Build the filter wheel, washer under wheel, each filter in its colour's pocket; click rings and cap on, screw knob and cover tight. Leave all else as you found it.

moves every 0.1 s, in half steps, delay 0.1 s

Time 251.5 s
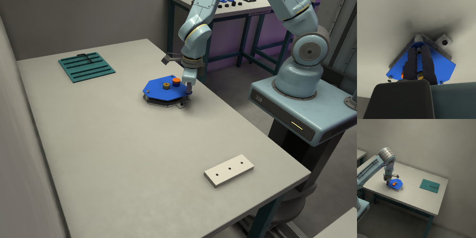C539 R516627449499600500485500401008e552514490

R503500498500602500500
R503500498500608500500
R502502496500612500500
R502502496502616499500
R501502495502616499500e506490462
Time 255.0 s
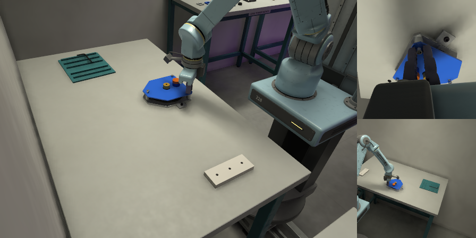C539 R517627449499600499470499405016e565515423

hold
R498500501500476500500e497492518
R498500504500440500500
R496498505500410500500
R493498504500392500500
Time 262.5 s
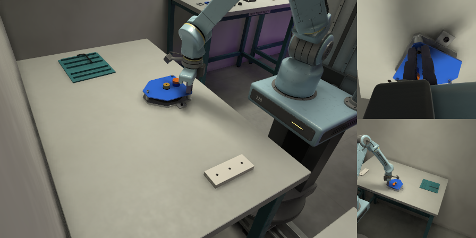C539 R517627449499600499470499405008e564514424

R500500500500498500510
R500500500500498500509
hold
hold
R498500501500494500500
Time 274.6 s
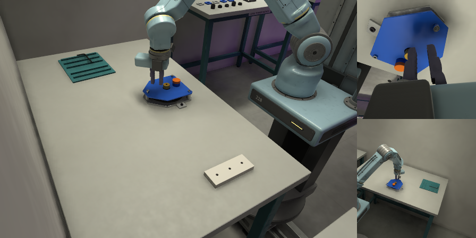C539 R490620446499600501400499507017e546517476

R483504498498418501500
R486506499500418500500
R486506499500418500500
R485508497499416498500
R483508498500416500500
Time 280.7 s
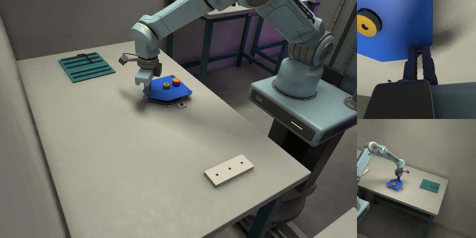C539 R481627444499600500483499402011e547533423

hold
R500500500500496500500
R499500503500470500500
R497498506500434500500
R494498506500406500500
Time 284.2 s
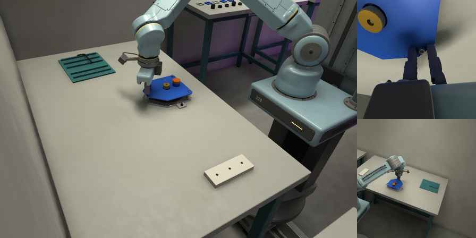C539 R481626445499600500495500400017e535534491

hold
hold
hold
hold
hold
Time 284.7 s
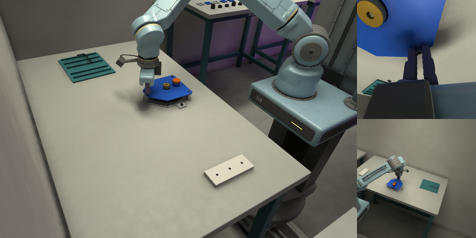C539 R481626444499600500502500400009e535535491

R500502500500510500500
R502502499500542500500
R503502501502574499500
R504502500501594497500e511470455
R504502500500604500500
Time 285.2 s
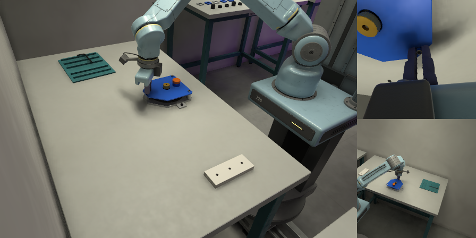C539 R481626444499600500473500404008e535533489

R503502498503608501500
R503502498502608499500
R503502498502608499500
R502502499502610499500
R501502497502612499500
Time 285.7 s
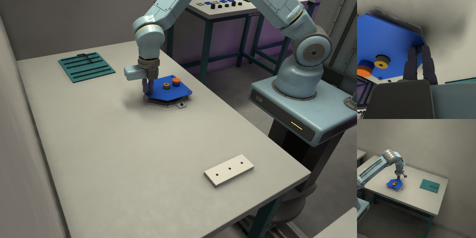C539 R482626443499600500404499471008e538527478

R501502497502614499500
R501502497502614499500
R499502498502618499500
R499502498501618497500
R500502500501618497500
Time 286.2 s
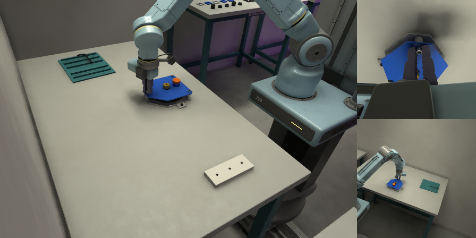C539 R482627442499600500422499562008e540524467

R498502501502618499500
R498502501502618499500
R498502501501620497500
R499502503501620497500
R499502503501618497500
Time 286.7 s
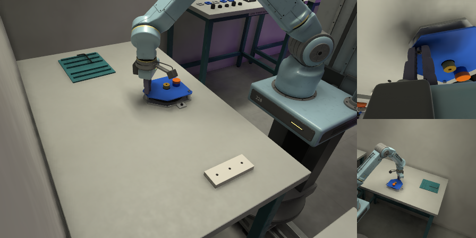C539 R480627442500600500532500595008e541523456

R499502503502618499500
R500502504502618499500
R500502504501620497500e504506463
R500502504499620498500
R502502503500618500500
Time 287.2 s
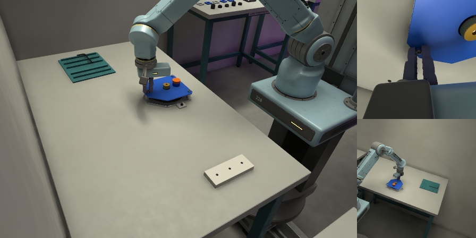C539 R480627443500600499599500513008e543524445

R502502503502618499500
R502502503502618499500
R504502502500618500500
R504502502501618502500
R504502502501612502500e507520457
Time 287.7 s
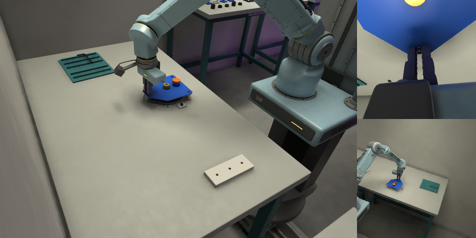C539 R480627444500600499564500423008e545528432

R503502501500598500500
R503502501500570500500
R501502502502532499500
hold
hold
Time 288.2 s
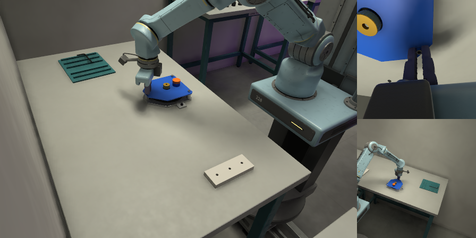C539 R481627444499600499483499401008e547532423

R498502501500500500510
R498502501500500500508
hold
R502500499
R500500500500492500500
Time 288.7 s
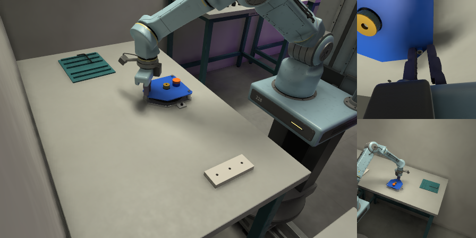C539 R481627444499600499482499402017e547532423

R499498503500462500500
R497498506500428500500
R493496504500402500500
R493498500500388500500
R494498497500382500500
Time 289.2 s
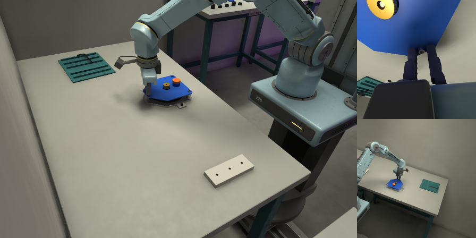C539 R480627445500600500530500405017e546529429

R494500494500382500500
R495500491497382499500
R498500492497380499500e490488552
R499500494500382500500e491490549
R499498491500382500500
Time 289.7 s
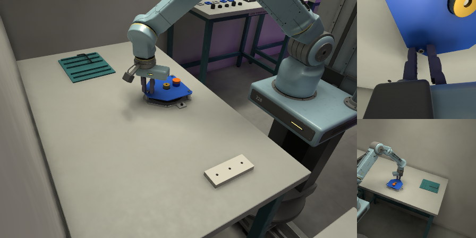C539 R479626443500600499599500485017e543525442

R502500492500382500500
R505500493500382500500
R508500493499384498500
R509500495499382498500
R508500498500382500500
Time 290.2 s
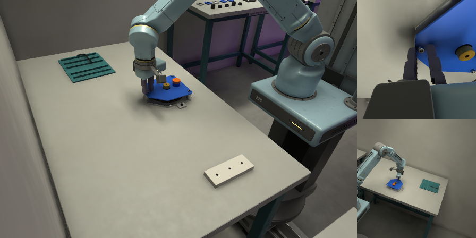C539 R480626441501600500557500582017e541524453

R509500499498382501500
R510500501498382501500
R507500505500384500500
R506500503500382500500
R506500506499382498500
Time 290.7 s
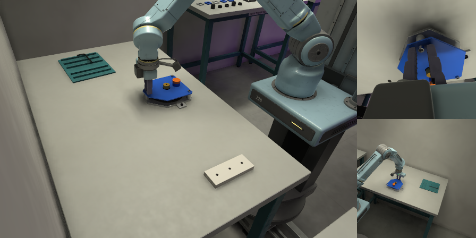C539 R482626442500600501451500587017e541523463

R505500509499384498500
R502500508498386501500e495508547
R501500506498390501500e494510545
R500500507500392500500
R497500506500394500500
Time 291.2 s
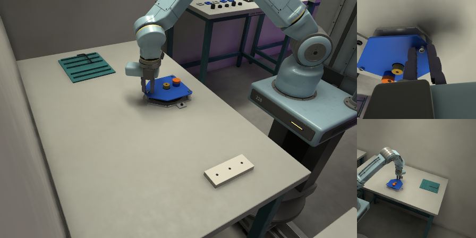C539 R483626443500600501400500497017e539525475

R497500506498392501500
R495500507497392499500
R494500506499394498500e488528548
R493500504500398500500e485542562
R494502501500406500500e487536549
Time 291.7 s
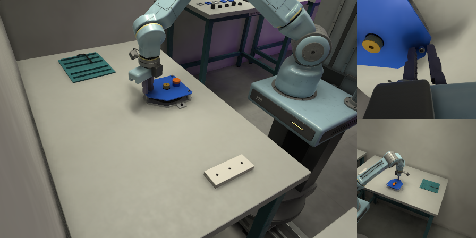C539 R482626445499600500449500414017e537530485

R494502497500422500500
R496502493500454500500
R500502496499486498483
hold
hold
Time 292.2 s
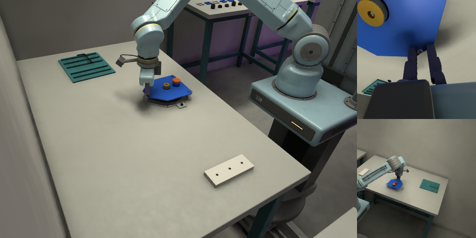C539 R481626444499600500503500400015e534535491

hold
hold
hold
R500500500500512500500
R503500501501544502500
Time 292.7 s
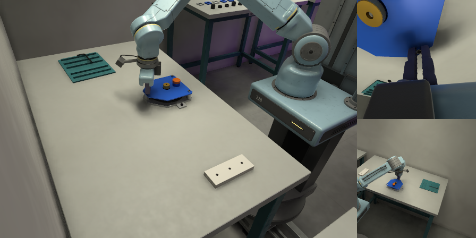C539 R481627444500600500502500400008e534535491

R503502501501576502500
R504502500500596500500e513466451
R504502500500606500500
R503502498502608499500
R503502498502606499500
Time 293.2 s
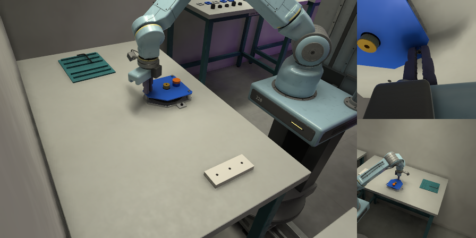C539 R482627444499600500436499423008e537529483

R503502498502610499500
R503502498503612498500
R501502497503614498500
R501502497502612499500
R501502497502612499500
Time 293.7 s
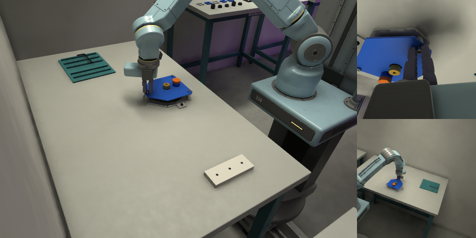C539 R482627443500600500401500516008e539526473

R499502498502616499500
R499502498502618499500
R499502498502620499500
R498502501501618497500
R498502501501618497500
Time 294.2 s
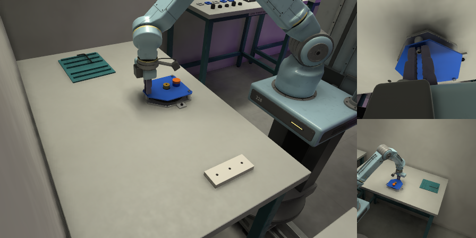C539 R481627442500600500468500595008e540523462

R498502501501618497500
R499502503501618497500
R499502503502618499500e504504463
R499502503503620498500
R500502504501620497500
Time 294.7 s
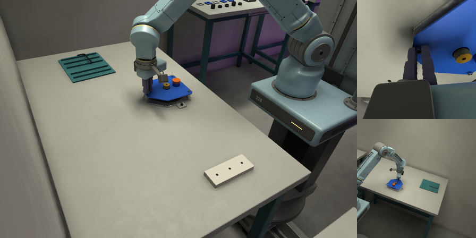C539 R480627442500600499571501570008e542523452

R500502504499616498500
R500502504500618500500
R502502503502618499500
R502502503502618499500
R502502503500618500500
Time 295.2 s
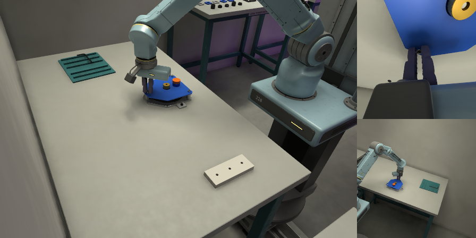C539 R480627443500600499594500466008e544525440

R504502502500616500500e507514459
R504502502502618499500
R504502502502612499500
R504502502501598502500
R501502502501566502500
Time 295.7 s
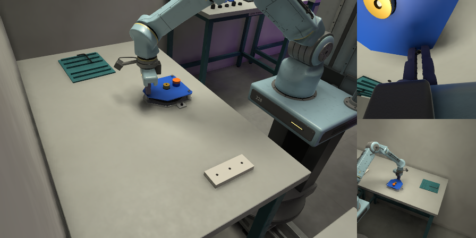C539 R481627444500600499513499401008e546530427

R501502502502528499500
R501500502502506499500
hold
R499500503500498500510
R499500503500498500509
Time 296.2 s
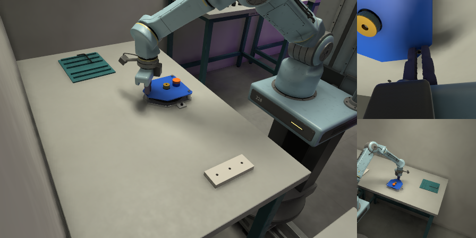C539 R481627444499600500482499402008e547532423

hold
hold
hold
R498500501500478500500
R498500504500442500500
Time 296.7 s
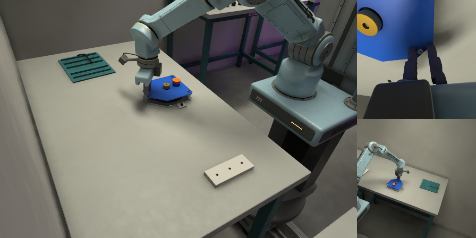C539 R481627444499600500485500401017e547532424

R496498505500410500500
R492498502500390500500
R492498498500384500500
R494498494500382500500
R496500493499382498500e489484553
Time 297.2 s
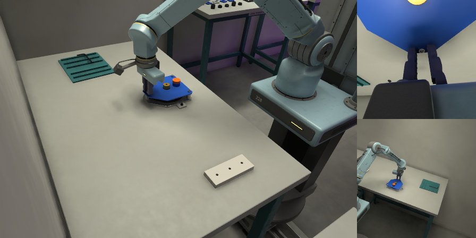C539 R479626445499600500569500428017e545528433

R496500493499380498500e489488553
R497500495498382501500
R501500490498384501500
R502498492499382498500
R505500493499384498500
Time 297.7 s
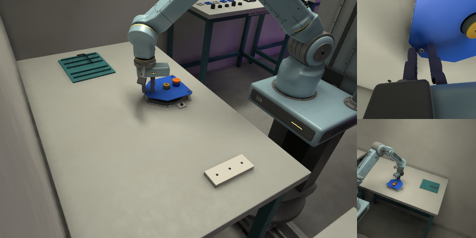C539 R479626443500600499595500531017e543524446

R505500493500382500500
R506500494500382500500
R509500495500382500500
R509500499500382500500
R510500501498382501500
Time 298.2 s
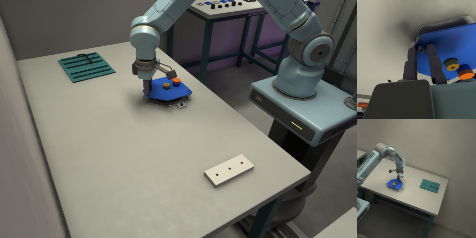C539 R481626441501600500513500599017e541523456

R508500502497382499500
R506500503500382500500
R507500505500382500500e494504545
R506500506500384500500
R503500510500386500500
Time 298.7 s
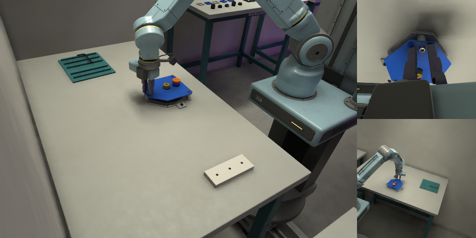C539 R483626442500600501417500556017e540524467

R502500508499388498500
R500500507497390499500
R498500508498392501500
R497500506498394501500
R497500506500394500500
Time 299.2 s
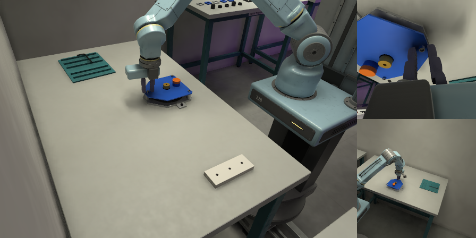C539 R483626444499600501410500457017e538526478

R494500506500394500500e490524543
R495500503499396498500e485540562
R493502504499402498500e483542556
R493502500498410501500e489530534
R496502493498442501500
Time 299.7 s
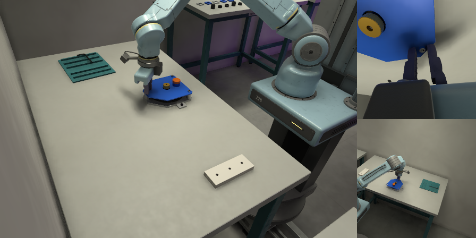C539 R481626445499600500484500401017e535534490

R499502494500476500483
hold
hold
hold
hold
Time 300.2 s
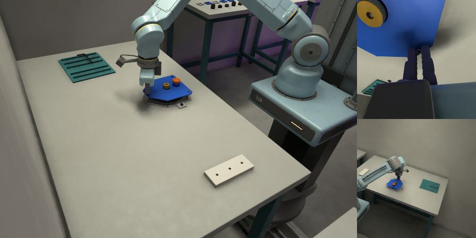C539 R481626444499600500503500400008e535535491

hold
R500502500500504500500
R501502502500530500500
R503502501500566500500
R504502500502592499500e509470460
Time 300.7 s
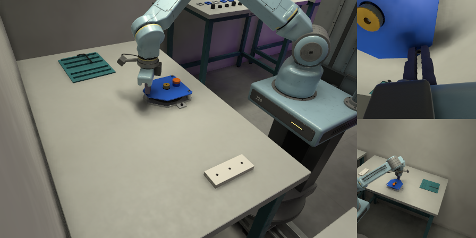C539 R481626444499600500487500401007e535535491

R504502500502604499500e513462442
R504502500502608499500
R504502500502608499500
R503502498502610499500
R503502498502612499500
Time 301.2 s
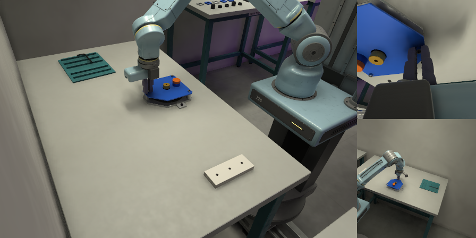C539 R482626443499600500410499456007e537528480

R502502499502612499500
R502502499502614499500
R502502499503616498500
R501502497503616498500
R499502498502618499500
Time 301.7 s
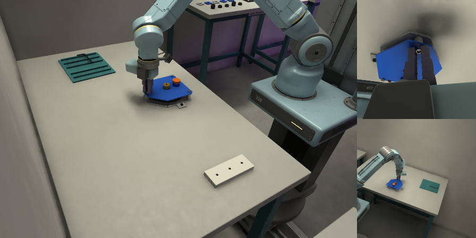C539 R482626442500600500417500556007e539525470

R500502500502620499500
R500502500501620497500
R500502500501620497500
R498502501501618497500e502502464
R498502501501620497500
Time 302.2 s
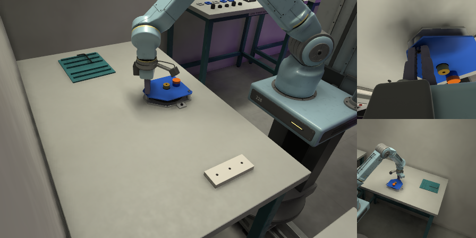C539 R481627442500600500515500599007e541523459

R499502503502618499500
R499502503502618499500
R499502503502618499500
R499502503502618499500
R500502504500618500500e504508463
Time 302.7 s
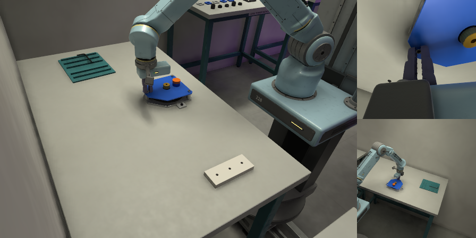C539 R480627443500600499596500530007e543524448

R500502504500616500500
R502502503500618500500
R502502503500620500500
R502502503502620499500
R502502503502618499500
